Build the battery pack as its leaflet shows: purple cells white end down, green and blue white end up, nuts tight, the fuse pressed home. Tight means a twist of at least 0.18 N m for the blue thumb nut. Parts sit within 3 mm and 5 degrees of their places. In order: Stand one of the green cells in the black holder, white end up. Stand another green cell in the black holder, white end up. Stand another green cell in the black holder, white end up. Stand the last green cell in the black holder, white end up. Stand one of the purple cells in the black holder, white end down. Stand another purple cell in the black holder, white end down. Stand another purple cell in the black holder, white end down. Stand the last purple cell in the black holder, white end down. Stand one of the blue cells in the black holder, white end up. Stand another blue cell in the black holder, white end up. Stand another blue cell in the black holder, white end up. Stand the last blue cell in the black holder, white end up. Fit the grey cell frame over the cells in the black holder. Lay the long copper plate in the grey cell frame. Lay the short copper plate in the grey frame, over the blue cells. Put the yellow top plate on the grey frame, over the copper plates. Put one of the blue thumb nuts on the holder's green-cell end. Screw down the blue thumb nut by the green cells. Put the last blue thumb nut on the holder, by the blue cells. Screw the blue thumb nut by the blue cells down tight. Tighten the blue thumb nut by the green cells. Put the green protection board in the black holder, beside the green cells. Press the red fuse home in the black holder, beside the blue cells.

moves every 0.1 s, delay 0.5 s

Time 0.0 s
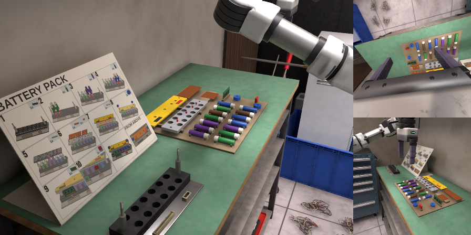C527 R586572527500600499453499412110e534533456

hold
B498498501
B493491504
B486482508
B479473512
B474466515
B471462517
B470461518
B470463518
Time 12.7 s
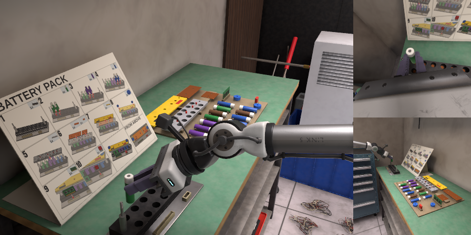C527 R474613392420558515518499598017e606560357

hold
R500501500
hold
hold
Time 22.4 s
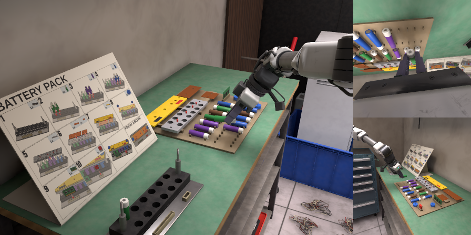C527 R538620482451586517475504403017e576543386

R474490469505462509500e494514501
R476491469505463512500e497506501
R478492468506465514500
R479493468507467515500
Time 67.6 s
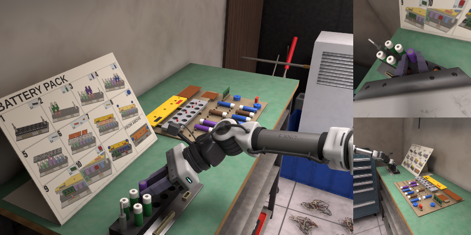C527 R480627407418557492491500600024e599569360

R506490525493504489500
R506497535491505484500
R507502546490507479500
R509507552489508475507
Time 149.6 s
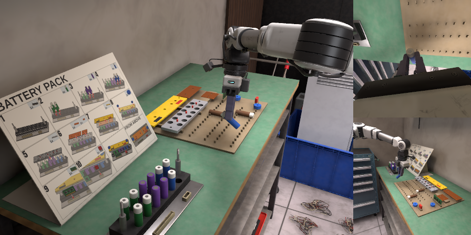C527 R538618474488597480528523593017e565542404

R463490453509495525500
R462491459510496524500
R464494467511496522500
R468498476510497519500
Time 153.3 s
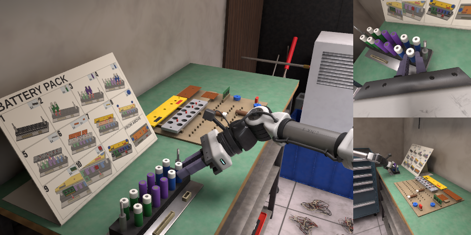C527 R501628425418557498498501600017e605575357

R500501500500500499507
hold
hold
hold
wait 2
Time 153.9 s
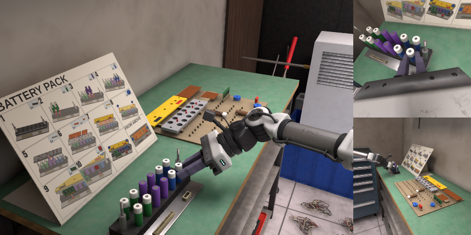C527 R501628425418558498498500600017e605575357

hold
R501499500
R501497500
R503493500
R505488500
R508483501
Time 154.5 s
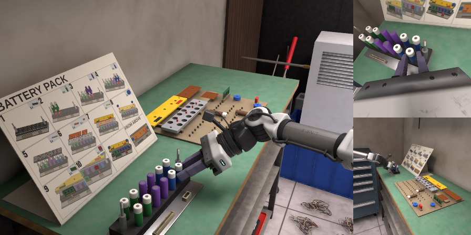C527 R501628425418558498498501600024e605575357

R510481502
R512483508498501498500e498479502
R512488515495502495500e490474505
R514495528490505490500e475470514
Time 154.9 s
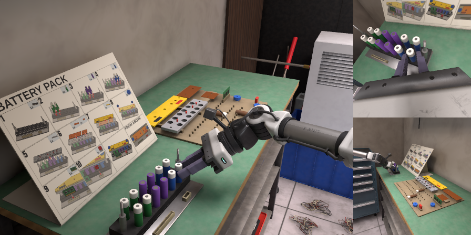C527 R502626425418558498498501600024e605574357

R515501538486509486540e464466524
R516503547482515483540e458460533
R515504550479520480540
R514502552478525479540
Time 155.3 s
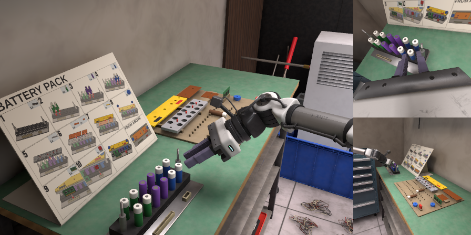C527 R506619427419559497499503600024e607569356

R512500552479528479540e463473544
R511498552480532480527e466494538
R510497552482536480500e468502538
R508496552484540480500e471501539
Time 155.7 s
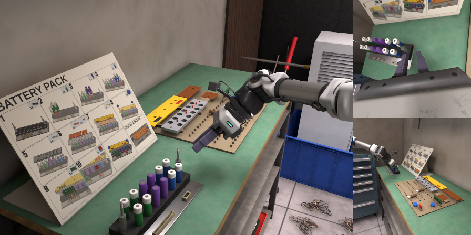C527 R513619443432573495517523596028e594555365

R506494553486542481500
R505493555489543481500
R505493556491544482500
R504492555494543483500
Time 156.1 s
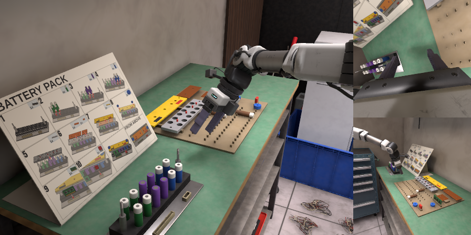C527 R518619464453588494562538569076e578544383

R503492553497539485500
R502494545499532488500
R501496535499524491500
R501497522500515494500
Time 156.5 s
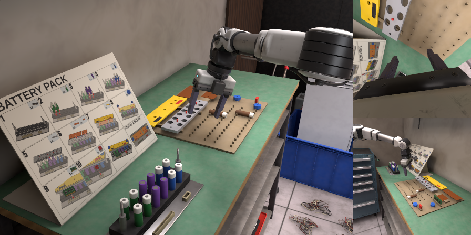C527 R520617486476597498596524514076e566545401

R501498512500507497500
R500499504
hold
hold
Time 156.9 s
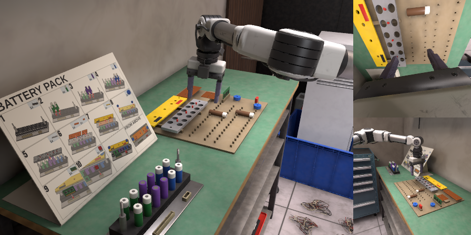C527 R522614506496600500593504463076e558550420

B504500500
B516498500
B530497500
B538496501
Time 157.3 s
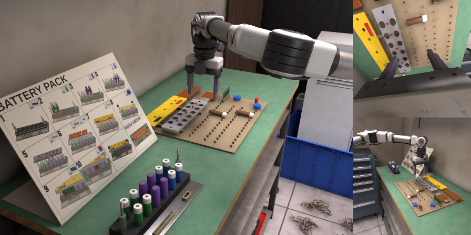C527 R522613510500600500589500454076e557552427

B533496501
B518498500
hold
hold
hold
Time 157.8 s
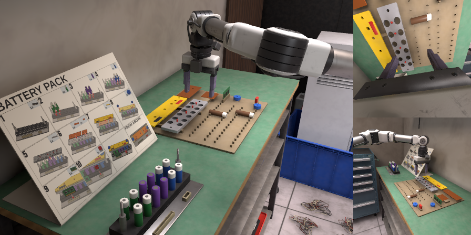C527 R517613513500600500589500454076e552552430

hold
hold
hold
R500502500
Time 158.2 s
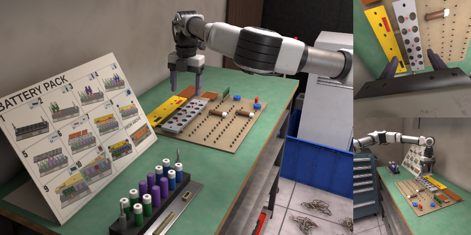C527 R508613517500600500589500454076e544552434

R500506500
R500515500
R500522499500501500500
R500524499
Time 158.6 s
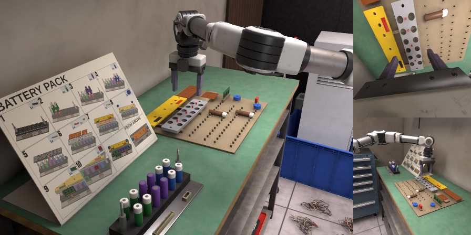C527 R509613517500600500589500455076e544552434

R500520500
R500513500
R500507500
R500503500
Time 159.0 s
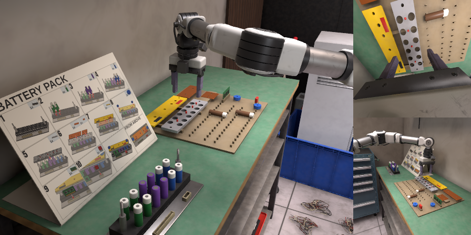C527 R509616517500600500589500455076e544553433

hold
hold
hold
hold
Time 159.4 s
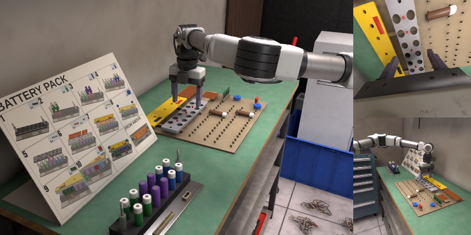C527 R509624517500600500589500454076e543557433

R500501500
R500503500
R500508500
R500513500
R500517501
R499518501
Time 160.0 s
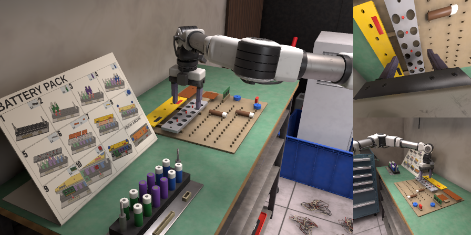C527 R509625517500600500589500454076e543557433

R499517501
R500515500500501500500
R500510500
R500505500
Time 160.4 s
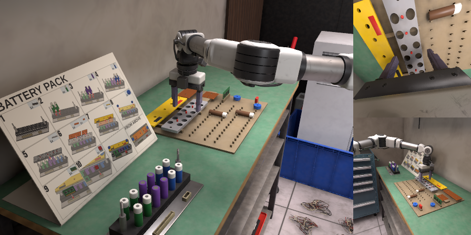C527 R509629517500600500589500454076e543559433

R500502500
R500501500
R500500500500500500474
hold
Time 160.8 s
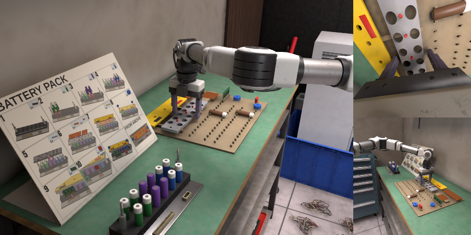C527 R509635517500600500588500453076e542562434

hold
R500500500
hold
hold
hold
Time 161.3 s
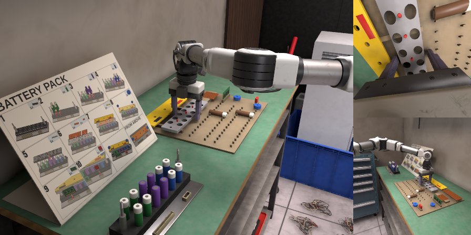C527 R509636517500600500588500453076e542563434

hold
R500499500
R500497500
R500491500
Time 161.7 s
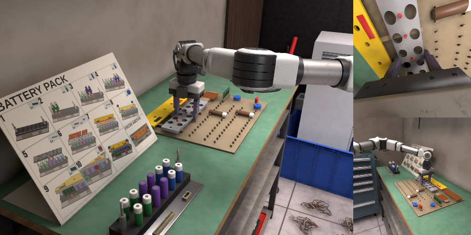C527 R509636517500600500588500453059e542563434

R500485500
R500480498
R499477495
R497478485
R495481472
R491484456
R489485443
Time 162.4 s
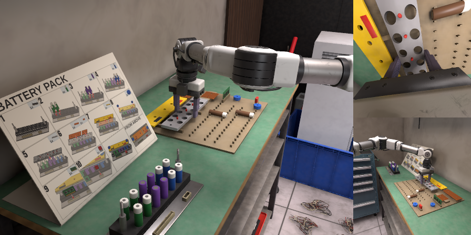C527 R509633517500600500588500453059e542561434

R487486434500500500500
R487486430
R486486429499501500500
R486485429
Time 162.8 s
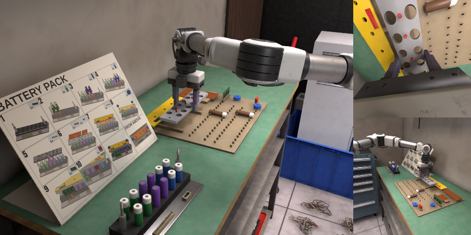C527 R508625511500600500588500453059e544557429

R486485429
R486486428500501500500
R486486428
R486486429
